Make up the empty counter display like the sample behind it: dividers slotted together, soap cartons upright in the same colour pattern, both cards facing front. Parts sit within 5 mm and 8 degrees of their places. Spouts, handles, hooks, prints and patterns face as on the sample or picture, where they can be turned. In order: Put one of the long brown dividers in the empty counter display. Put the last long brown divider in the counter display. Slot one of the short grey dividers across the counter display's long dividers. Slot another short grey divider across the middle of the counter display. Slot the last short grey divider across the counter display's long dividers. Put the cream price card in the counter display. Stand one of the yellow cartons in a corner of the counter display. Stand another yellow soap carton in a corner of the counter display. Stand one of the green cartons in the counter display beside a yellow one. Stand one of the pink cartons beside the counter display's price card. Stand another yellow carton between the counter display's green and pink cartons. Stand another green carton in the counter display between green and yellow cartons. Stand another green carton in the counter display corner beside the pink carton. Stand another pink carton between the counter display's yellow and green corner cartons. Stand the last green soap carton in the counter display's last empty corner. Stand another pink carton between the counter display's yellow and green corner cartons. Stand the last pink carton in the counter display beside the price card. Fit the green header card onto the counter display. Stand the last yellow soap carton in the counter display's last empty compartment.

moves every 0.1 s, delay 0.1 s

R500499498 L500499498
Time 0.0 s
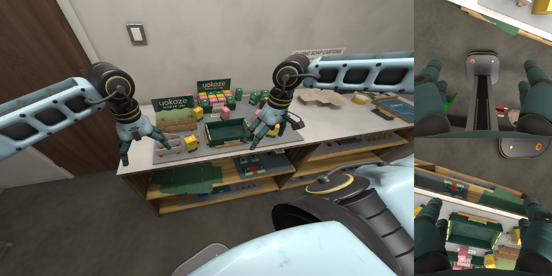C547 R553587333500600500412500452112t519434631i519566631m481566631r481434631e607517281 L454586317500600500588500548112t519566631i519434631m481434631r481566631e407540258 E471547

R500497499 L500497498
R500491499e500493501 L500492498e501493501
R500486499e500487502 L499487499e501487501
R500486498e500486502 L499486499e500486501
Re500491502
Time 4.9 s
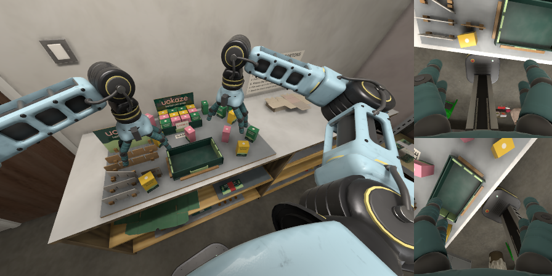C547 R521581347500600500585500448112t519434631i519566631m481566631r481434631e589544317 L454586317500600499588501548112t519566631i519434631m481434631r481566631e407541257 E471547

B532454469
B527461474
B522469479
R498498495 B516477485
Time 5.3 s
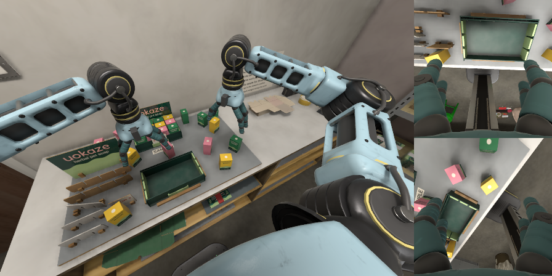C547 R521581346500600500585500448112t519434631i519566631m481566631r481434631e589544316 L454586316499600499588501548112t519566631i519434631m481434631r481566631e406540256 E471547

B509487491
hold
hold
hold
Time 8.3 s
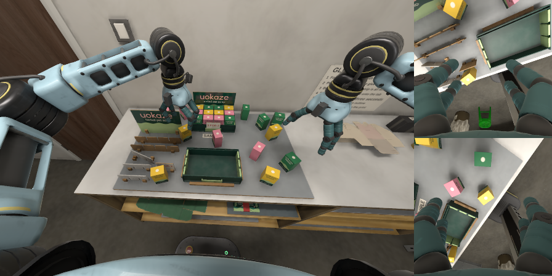C550 R580579320500600500545500411112t519434631i519566631m481566631r481434631e623543259 L478582339500600500589500455063t519539631i519459631m481459631r481541631e414541298 E503550

L443500516500525501500t500488500i500512500m500512500r500488500
L444501515500526501500t500488500i500512500m500512500r500488500
L444504515501526500500t500494500i500511500m500511500r500488500
L445508515501525500500t500496499i500506499m500506499r500494499
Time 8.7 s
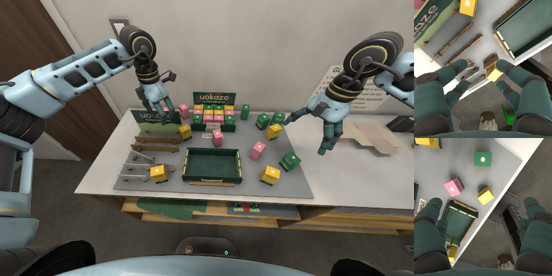C550 R580579320500600500545500411112t519434631i519566631m481566631r481434631e623543259 L459582345500600500573500432036t519524631i519472632m481472632r481528632e405543293 E503550

L449518514501525500500t500496499i500504499m500504499r500496499
L455528512500525501500t500491497i500512496m500512496r500489496
L466541509500525501500t500498500i500505499m500505499r500495499
L475550506500525501500t500502501i500500501m500500501r500500501
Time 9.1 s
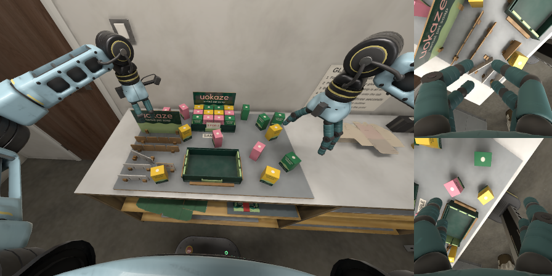C550 R580579320500600500545500411112t519434631i519566631m481566631r481434631e623543260 L443587350501600500551500414021t519518630i519480630m481480630r481520630e399546288 E503550

L486557503500525500500e495518496
L493561501501525500500e497517497
L498564499501525500500
L500565499501525500500t500501500i500499500m500499500r500501500
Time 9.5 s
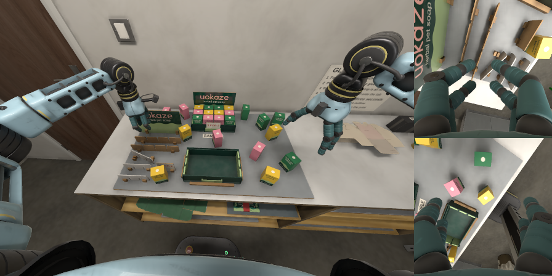C550 R580579320500600500545500411112t519434631i519566631m481566631r481434631e623543259 L436604352500600499525499403022t519519631i519481631m481481631r481519631e396551286 E503550

L500560498500521500500
L500551498500517500500
L500533498501510500500
L500517498501505500500
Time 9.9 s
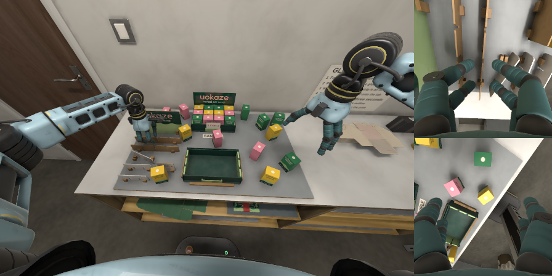C550 R580579320500600500545500411112t519434631i519566631m481566631r481434631e623543259 L436624352500600499500499400023t519520631i519480631m481480631r481520631e397558287 E503550

hold
hold
hold
hold
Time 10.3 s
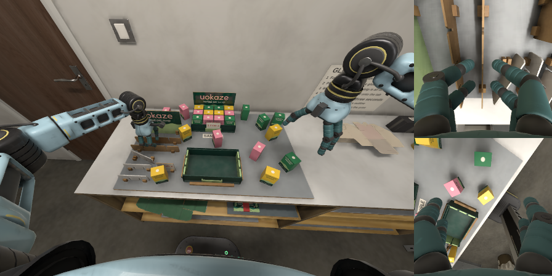C550 R580579320500600500545500411112t519434631i519566631m481566631r481434631e623543259 L436629351500600500496500400024t519520631i519480631m481480631r481520631e398560287 E503550

hold
hold
L499498499
hold
hold
L500499498
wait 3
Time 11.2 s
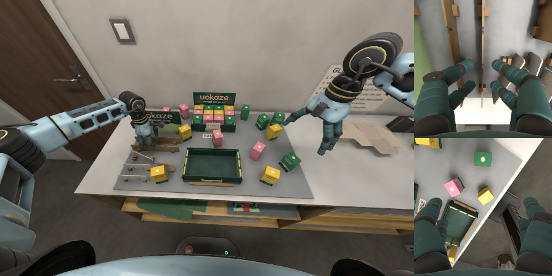C550 R580579320500600500545500411112t519434631i519566631m481566631r481434631e623543259 L436628351500600500496500400024t519520631i519480631m481480631r481520631e397559287 E503550

L500509500500501500500t500495500i500505500m500505500r500495500
L501519500
L501526500t500495500i500505500m500505500r500495500
L501526500t500495500i500505500m500505500r500495500
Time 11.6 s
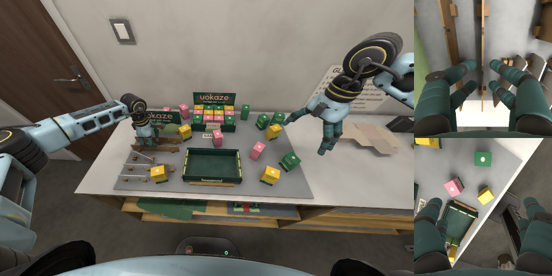C550 R580579320500600500545500411112t519434631i519566631m481566631r481434631e623543260 L436632352500600500495500400016t519516631i519484631m481484631r481516631e398560287 E503550

L501521499t500495500i500505500m500505500r500495500
L500515499t500495500i500505500m500505500r500495500
L500509498t500495500i500505500m500505500r500495500
Lt500495500i500505500m500505500r500495500
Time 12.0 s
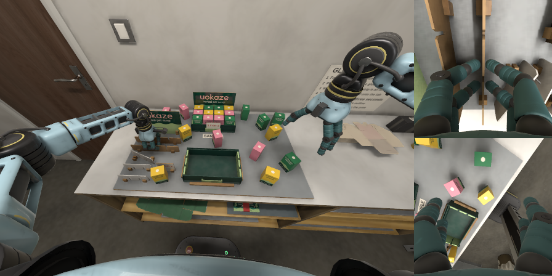C550 R580579320500600500545500411112t519434631i519566631m481566631r481434631e623543259 L437639352500600500495500400005t519510631i519489631m481489631r481511631e399563288 E503550

L500501499t500495500i500505500m500505500r500495500
Lt500499499i500502499m500502499r500498499
L500499499t500495497i500508496m500508496r500493496
L500496499t500492495i500514493m500513493r500487493
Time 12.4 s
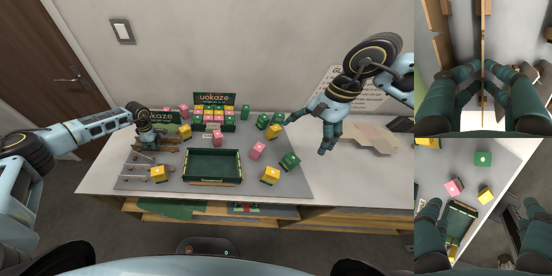C550 R580579320500600500545500411112t519434631i519566631m481566631r481434631e623543260 L437639352500600500495500400000t519508631i519491632m481492632r481508631e400564288 E503550

L500487499t500490495i500516492m500516492r500484492
L501475499
L506461497r500486493
L515453495
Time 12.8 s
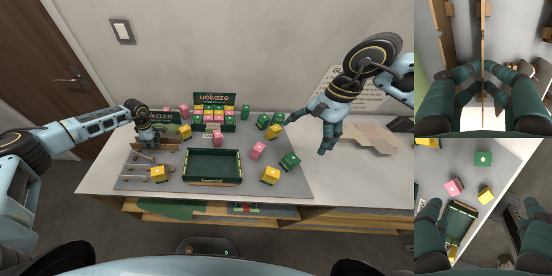C550 R580579320500600500545500411112t519434631i519566631m481566631r481434631e623543259 L437635352500600500495500400000t519507630i519493631m481493631r481507630e399562287 E503550

L531456491
L546466487
L557480484
L563489483e524496519
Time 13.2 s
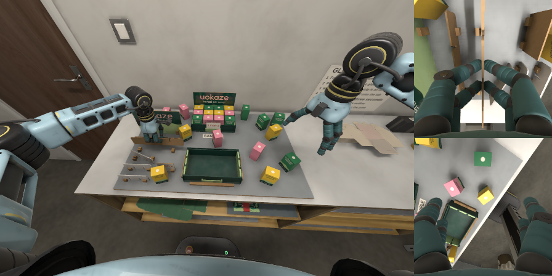C550 R580579320500600500545500411112t519434631i519566631m481566631r481434631e624543260 L447622349500600500495500400000t519507630i519493631m481493631r481507630e399558288 E503550

L565496482
L566498482
L566500481
L566500481
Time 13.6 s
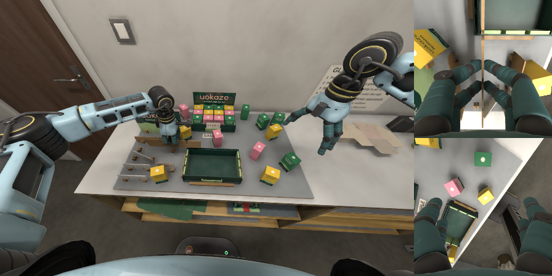C550 R580579320500600500545500411112t519434631i519566631m481566631r481434631e623543259 L468620344499600500495500400000t519507630i519493631m481493631r481507630e407557295 E503550

L566500481
L566499481
L566499481
L563500482
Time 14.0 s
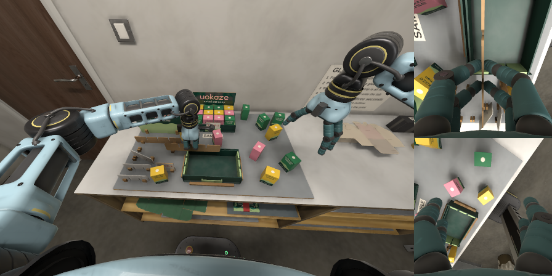C550 R580579320500600500545500411112t519434631i519566631m481566631r481434631e623543259 L489620338499600500495500400000t519507630i519493631m481493631r481507630e421558301 E503550

L554505484
L541510487
L525510492
hold
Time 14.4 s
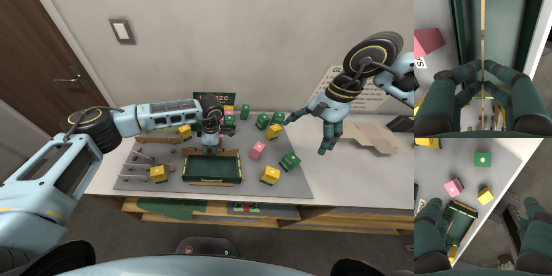C550 R580579320500600500545500411112t519434631i519566631m481566631r481434631e623543259 L506622333499600500495500400000t519507630i519493631m481493631r481507630e435560304 E503550

hold
L499500499
hold
hold
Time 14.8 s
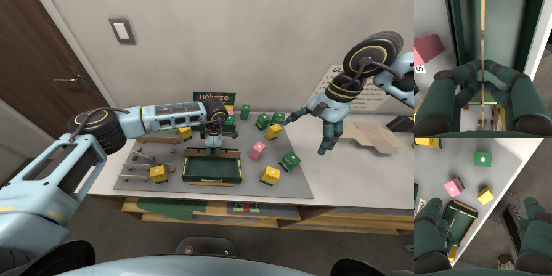C550 R580579320500600500545500411112t519434631i519566631m481566631r481434631e623543260 L509623333500600500495500400000t519507630i519493631m481493631r481507630e438561304 E503550

hold
hold
L498500499
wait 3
L500503499
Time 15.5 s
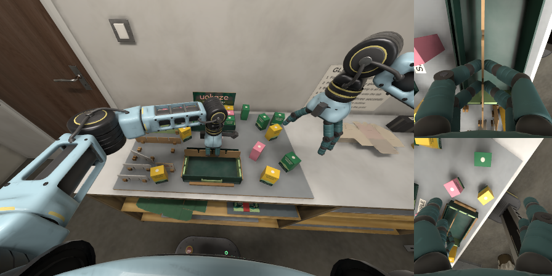C550 R580579320500600500545500411112t519434631i519566631m481566631r481434631e623543259 L508623333500600500495500400000t519507630i519493631m481493631r481507630e437561304 E503550

L501507500501500500500
L501509500
L500509499
L499508499501500500500
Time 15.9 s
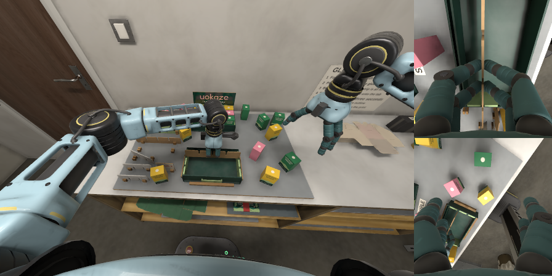C550 R580579320500600500545500411112t519434631i519566631m481566631r481434631e623543259 L509625333500600500495500400000t519507630i519493631m481493631r481507630e438561304 E503550

L499508499
L499511499
L499515499
L499518499
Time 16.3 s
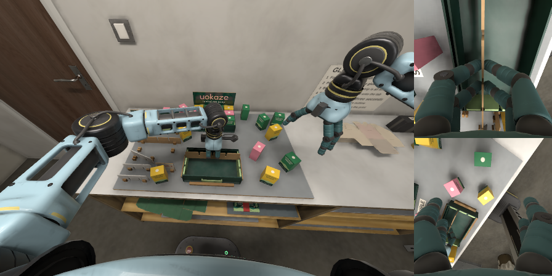C550 R580579320500600500545500411112t519434631i519566631m481566631r481434631e623543259 L509628333500600501495501400000t519507630i519493631m481493631r481507630e438563304 E503550

L499519499
L499519499
L499518499
L499514499
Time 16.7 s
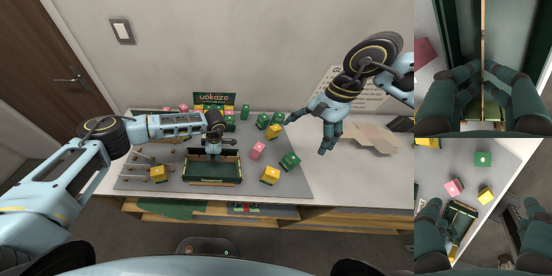C550 R580579320500600500545500411112t519434631i519566631m481566631r481434631e623543259 L509635333499600501495501400000t519507630i519493631m481493631r481507630e439565304 E503550

L499510499
L499505499
hold
hold
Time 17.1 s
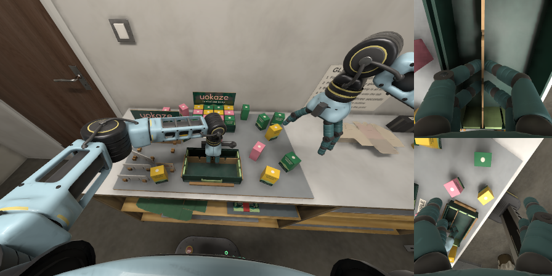C550 R580579320500600500545500411112t519434631i519566631m481566631r481434631e623543259 L509638333500600501495501400000t519507630i519493631m481493631r481507630e440567303 E503550

hold
Lt500494497i500512494m500511494r500489495
Lt500498499i500504498m500504498r500496498
Lt500501500i500499500m500499500r500501500
Lt500503500i500497500m500497500r500503500
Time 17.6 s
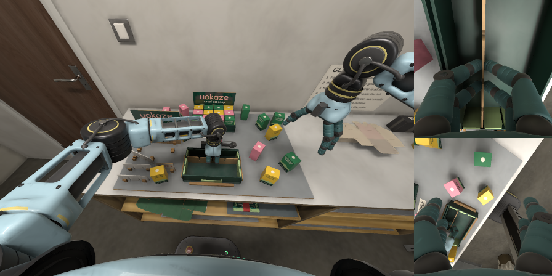C550 R580579320500600500545500411112t519434631i519566631m481566631r481434631e623543259 L509638333500600501495501400000t519507630i519492631m481492631r481507631e440567303 E503550

Lt500505500i500495500m500495500r500505500
Lt500512500i500488500m500488500r500512500
Lt500510500i500490500m500490500
L499499499r500507500
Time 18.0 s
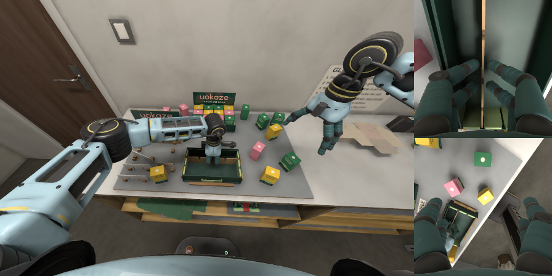C550 R580579320500600500545500411112t519434631i519566631m481566631r481434631e623543259 L509638333500600501495501400015t519516631i519485631m481485631r481515631e440567303 E503550

Lr500503500
hold
hold
L499498499
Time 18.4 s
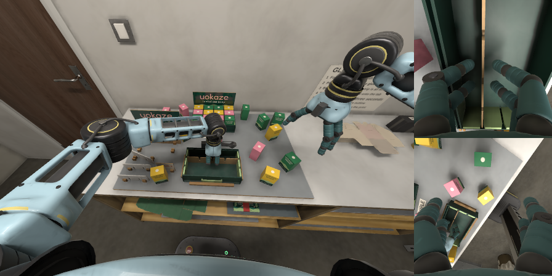C550 R580579320500600500545500411112t519434631i519566631m481566631r481434631e623543259 L509638333500600501495501400023t519520630i519480631m481480631r481520631e440567303 E503550

L499496499
L499487499
L497477500
L489467503
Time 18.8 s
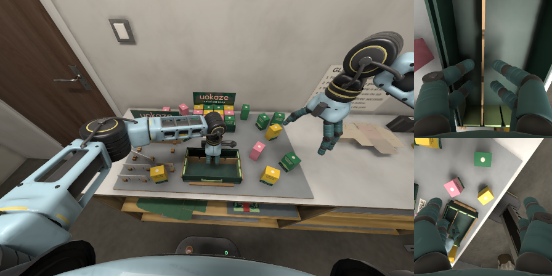C550 R580579320500600500545500411112t519434631i519566631m481566631r481434631e623543259 L509636333500600501495501400024t519520630i519480631m481480631r481520631e439567303 E503550

L478463508
L461471516
L448484521
L439494526499500500500
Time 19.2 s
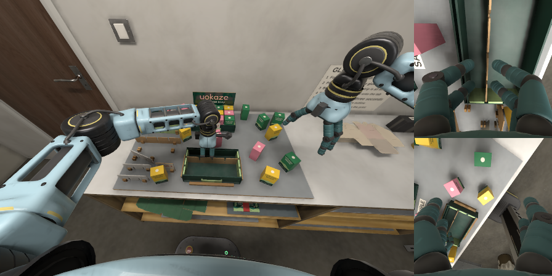C550 R580579320500600500545500411112t519434631i519566631m481566631r481434631e623543260 L501626336500600502495501400024t519520630i519480631m481480631r481520631e433562304 E503550

L436499527
L435499527
L435500527
L435499527
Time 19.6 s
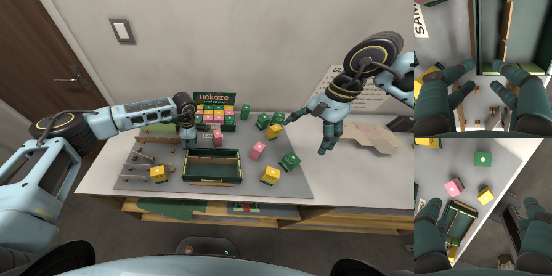C550 R580579320500600500545500411112t519434631i519566631m481566631r481434631e623543259 L481625345500600500495500400024t519520630i519480631m481480631r481520631e421560301 E503550

L435500527
L435500527
L435500527
L436499527
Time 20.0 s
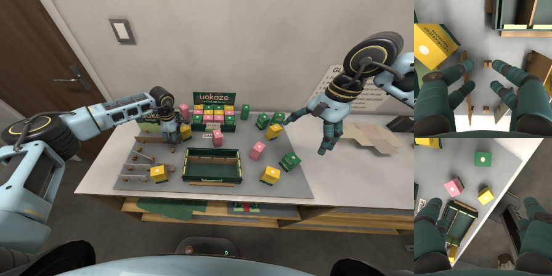C550 R580579320500600500545500411112t519434631i519566631m481566631r481434631e623543259 L461625354500600500495500400024t519520630i519480631m481480631r481520631e412559297 E503550

L438500525500499500500
L447505521
L459510516
L475510510500500501500
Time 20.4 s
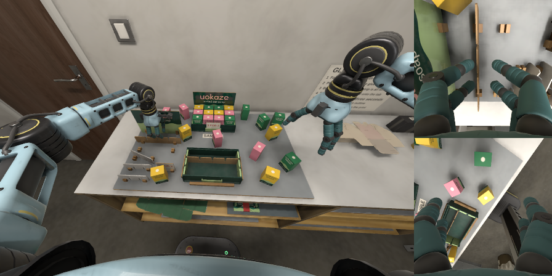C550 R580579320500600500545500411112t519434631i519566631m481566631r481434631e623543259 L442626363501600499496500400024t519520630i519480631m481480631r481520631e408559295 E503550

hold
hold
L499500499
hold
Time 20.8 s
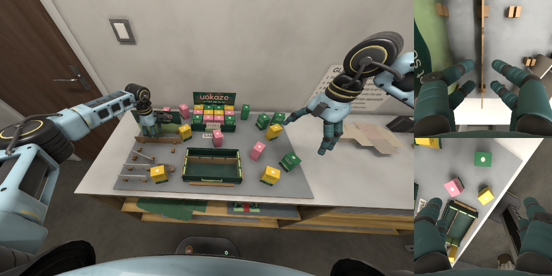C550 R580579320500600500545500411112t519434631i519566631m481566631r481434631e623543259 L437628365500600499496499400024t519520630i519480631m481480631r481520631e408560295 E503550

hold
L500508499t500497500i500505500m500504500r500496500
L501517500501500500500
L502524500t500497500m500504500r500496500
L502525500t500497500i500505500m500504500r500496500
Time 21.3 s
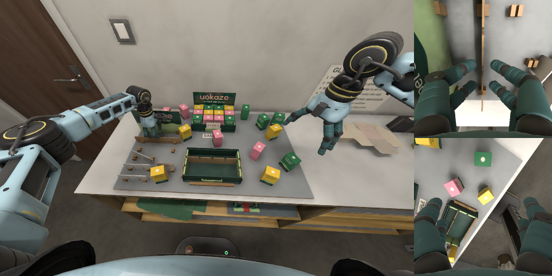C550 R580579320500600500545500411112t519434631i519566631m481566631r481434631e623543259 L437631365500600500496500400018t519518630i519484631m481483631r481517631e409561295 E503550

L500521499t500497500i500505500m500504500r500496500
L500516499t500497500m500504500r500496500
Lt500497500i500505500m500504500r500496500
L500504499t500497500i500505500m500504500r500496500
